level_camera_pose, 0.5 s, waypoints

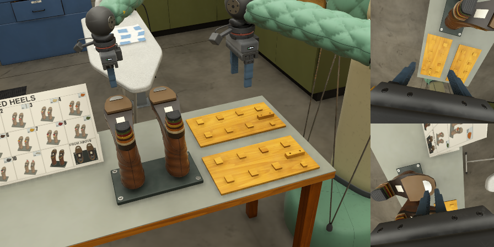R -279 561 1081, 0 100 0, -29 0 96, 13. L 126 487 931, 0 100 0, -29 0 96, 80. Base. Camera 886, -4 57 82, 100 7 0
R430640520500600500471500596013 L531622483500600500471500596080 B500500500

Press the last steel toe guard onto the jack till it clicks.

R430621550499600500471500596080 L532621483500600500471500596080
